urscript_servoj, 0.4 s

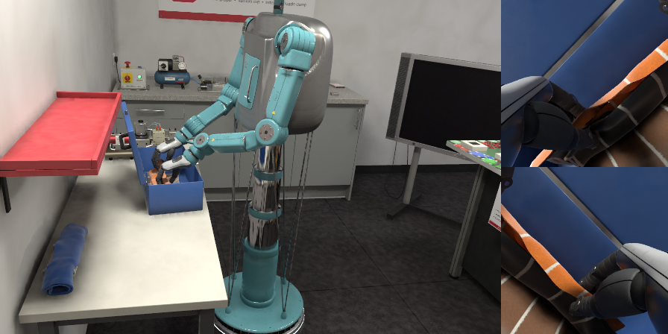R joints 10 14 -46 78 -24 -41 59, 436 -101 63, 19 2 -98, 98 9 19, 1, tips 15 43 125, 21 60 126, 4 60 126. L joints 11 9 -48 75 -29 -46 65, 431 76 59, 18 0 -98, -98 2 -18, 5, tips 15 -45 125, 22 -64 125, 5 -64 125. Torso joints 579. Base. Camera 597 1609 768, -28 -88 -37, -96 28 6
servoj([0.1766, 0.2439, -0.8005, 1.3651, -0.4219, -0.7207, 1.0315]) # right
rq_move(251) # right
set_thumb([0.015, 0.043, 0.125]) # right
set_index([0.021, 0.060, 0.126]) # right
set_middle([0.004, 0.060, 0.126]) # right
servoj([0.1965, 0.1654, -0.8398, 1.3051, -0.5029, -0.8000, 1.1367]) # left
rq_move(243) # left
set_thumb([0.015, -0.045, 0.125]) # left
set_index([0.022, -0.064, 0.125]) # left
set_middle([0.005, -0.064, 0.125]) # left
set_torso([0.579])
set_base([0.000, 0.000, 0.0000])

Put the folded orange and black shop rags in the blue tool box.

servoj([0.2039, 0.2495, -0.8254, 1.3550, -0.2721, -0.7938, 0.9458]) # right
rq_move(255) # right
set_thumb([0.018, 0.067, 0.115]) # right
set_index([0.020, 0.045, 0.120]) # right
set_middle([0.005, 0.051, 0.122]) # right
servoj([0.2140, 0.1633, -0.8470, 1.3029, -0.3618, -0.8601, 1.0437]) # left
rq_move(255) # left
set_thumb([0.017, -0.067, 0.116]) # left
set_index([0.020, -0.051, 0.122]) # left
set_middle([0.005, -0.057, 0.123]) # left
